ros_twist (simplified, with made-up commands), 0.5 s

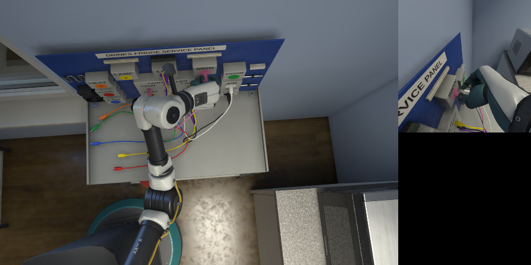R 564 -522 359, 62 -15 -77, -19 -98 4, 2, tips 16 35 124, 16 59 124, 6 44 71, -10 41 61, -22 40 56. Base. Camera 249 -440 1270, 17 -3 -98, -19 -98 0

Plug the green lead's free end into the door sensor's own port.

twist: {linear: {x: -0.060, y: 0.080, z: 0.016}, angular: {x: -0.12, y: 0.10, z: 0.47}}
gripper: {position: 0.010}
thumb: {thumb_x: 0.000, thumb_y: 0.000, thumb_z: 0.000}
index: {index_x: 0.000, index_y: 0.000, index_z: 0.000}
middle: {middle_x: 0.000, middle_y: 0.000, middle_z: 0.004}
ring: {ring_x: 0.000, ring_y: -0.001, ring_z: 0.007}
little: {little_x: 0.001, little_y: -0.001, little_z: 0.005}
cmd_vel: {linear: {x: 0.000, y: 0.000}, angular: {z: 0.000}}
